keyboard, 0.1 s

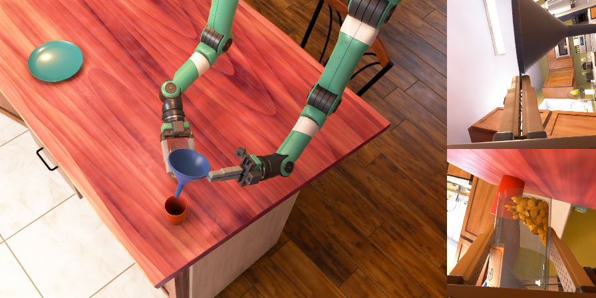R -48 1264 691, 19 25 -95, 95 20 25, 68. L 40 1107 582, -82 -42 -40, -27 89 -37, 1. Base. Camera 1355, 5 86 51, 100 -6 0

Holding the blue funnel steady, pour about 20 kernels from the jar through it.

R> a5 r3 s2 j2 x10 L> a4 f3 s4 i3 l2 x1
